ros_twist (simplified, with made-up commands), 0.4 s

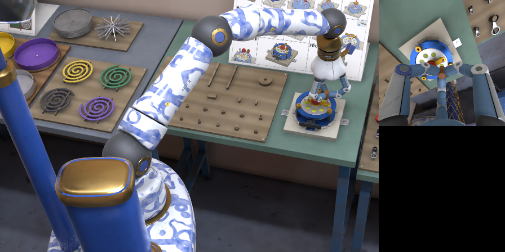R 415 -489 90, 0 0 -100, -97 -23 0, 10, tips 0 -13 131, 12 7 131, -11 6 131. Base. Camera -878 -301 1317, 69 11 -71, 5 -99 -10

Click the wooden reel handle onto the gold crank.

twist: {linear: {x: 0.005, y: -0.013, z: -0.004}, angular: {x: 0.00, y: 0.02, z: -0.02}}
gripper: {position: 0.000}
thumb: {thumb_x: 0.000, thumb_y: 0.000, thumb_z: 0.000}
index: {index_x: 0.000, index_y: 0.000, index_z: 0.000}
middle: {middle_x: 0.000, middle_y: 0.000, middle_z: 0.000}
cmd_vel: {linear: {x: 0.000, y: 0.000}, angular: {z: 0.000}}
